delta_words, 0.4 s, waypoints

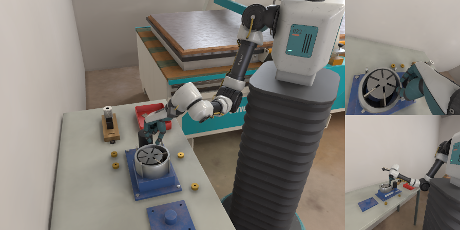R -73 609 799, -10 99 -11, -93 -5 35, 5, tips 15 32 125, 16 62 126, 6 43 73, -10 41 65, -22 39 59. Base. Camera 754, 0 53 85, 100 1 0

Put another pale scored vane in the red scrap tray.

R right 3 up 9 near 4 tipaway 1 ccw 21 tipright 1 close 3t500502500i500497500m500501501r500499502l500500501 B500500500
